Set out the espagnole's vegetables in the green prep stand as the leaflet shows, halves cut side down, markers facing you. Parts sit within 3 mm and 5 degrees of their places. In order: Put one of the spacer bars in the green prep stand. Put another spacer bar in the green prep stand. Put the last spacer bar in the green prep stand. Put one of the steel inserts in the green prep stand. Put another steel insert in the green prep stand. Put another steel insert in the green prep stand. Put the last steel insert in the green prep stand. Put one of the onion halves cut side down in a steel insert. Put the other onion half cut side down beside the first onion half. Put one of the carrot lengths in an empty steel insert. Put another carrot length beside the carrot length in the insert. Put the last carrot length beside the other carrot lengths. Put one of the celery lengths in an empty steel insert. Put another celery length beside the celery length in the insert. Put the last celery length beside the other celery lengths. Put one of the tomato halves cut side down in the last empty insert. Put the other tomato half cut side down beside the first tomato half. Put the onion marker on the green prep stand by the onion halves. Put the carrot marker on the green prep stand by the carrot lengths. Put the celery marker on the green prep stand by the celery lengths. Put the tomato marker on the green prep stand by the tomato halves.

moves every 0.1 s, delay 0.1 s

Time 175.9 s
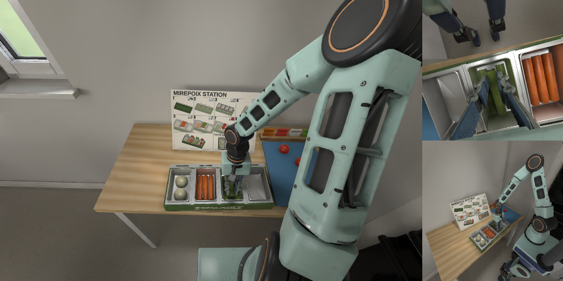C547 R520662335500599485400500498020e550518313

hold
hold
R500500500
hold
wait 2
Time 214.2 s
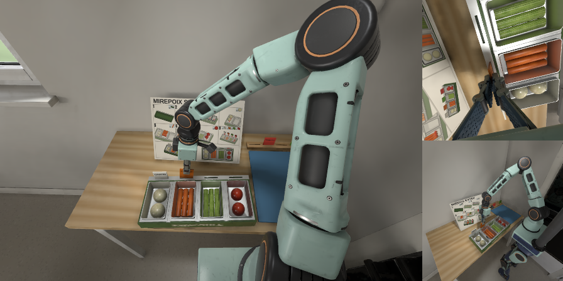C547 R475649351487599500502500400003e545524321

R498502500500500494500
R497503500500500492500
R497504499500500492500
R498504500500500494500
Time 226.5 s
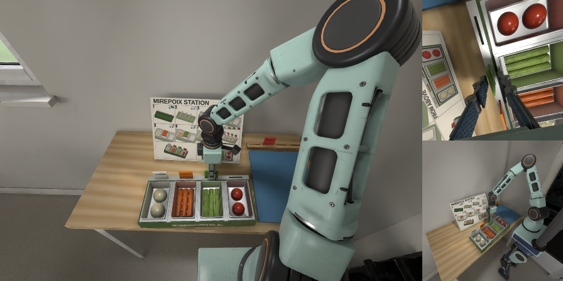C547 R500653351500600501502501400024e548519315

R500489501
R502481501
R507479503
R517482507500500500512e514495488
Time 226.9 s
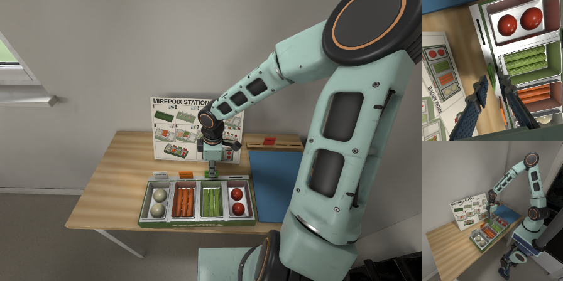C547 R501648351500600501502501400024e549517312

R531490512e521499490
R543496518499501500500
R549499522
R551501525500501500500
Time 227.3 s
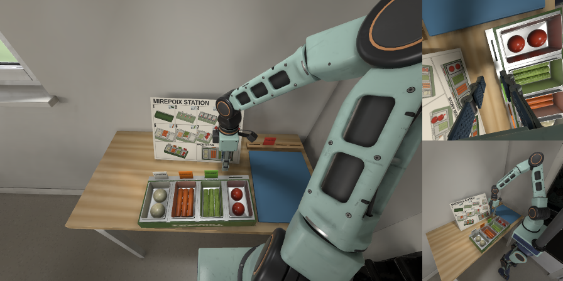C547 R515644357500600500501500400036e557516307

R551503528
R550504531501501499500
R548505533500501499500
R545505535500501499500e523522511
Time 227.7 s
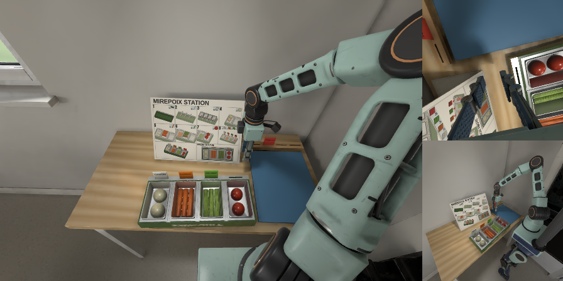C547 R538645370500600500500500400036e568521308

R544506537
R543507539501501500500
R541507541501502500500
R539507540
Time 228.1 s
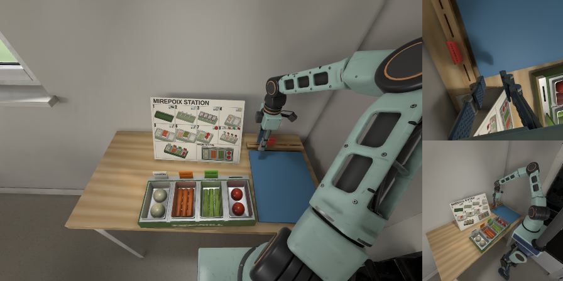C547 R560647389499600499498499400036e580535316

R535507538
R529506532
R520504523
R512502515
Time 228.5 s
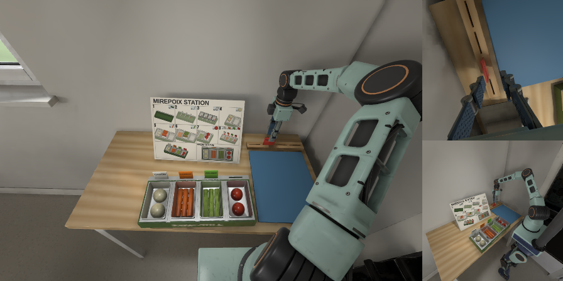C547 R572650402499600499497499400036e582545322

R505501508
R501501502501501499500
hold
hold
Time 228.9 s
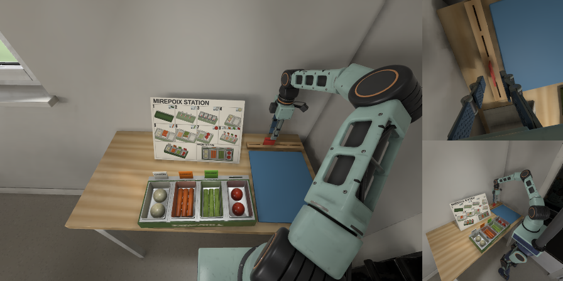C547 R574650405500600500497500400036e582548324

R499507500500499500483
R498514500
R498518500
R499517500
